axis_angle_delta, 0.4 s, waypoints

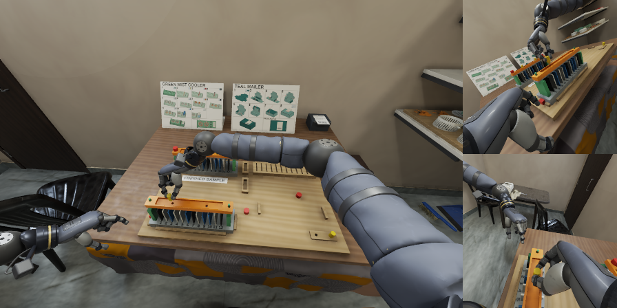R 493 129 968, -38 21 -90, 49 87 0, 3, tips 15 33 124, 16 58 126, 7 45 62, -10 43 56, -22 42 51. L 436 316 882, 2 -43 -90, -69 65 -32, 47, tips 15 -4 124, 15 -88 126, 6 -43 74, -10 -40 66, -22 -39 59. Base. Head -10 41. Camera 134 -14 1437, 74 -13 -66, -18 -98 0

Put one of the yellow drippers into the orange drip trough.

right position: -0.1 -0.1 -0.9; gripper: 0.0; thumb: 0.2 1.7 -0.5; index: 0.3 -1.6 -0.6; middle: 0.0 0.0 0.0; ring: 0.0 0.0 0.0; little: 0.0 0.0 0.0
left position: 0.0 0.0 0.0; gripper: 4.7; thumb: 0.0 0.0 0.0; index: 0.0 -0.1 0.0; middle: 0.0 0.0 -0.1; ring: 0.0 0.0 0.0; little: 0.0 0.0 0.0
base: 0.0 0.0 0.0
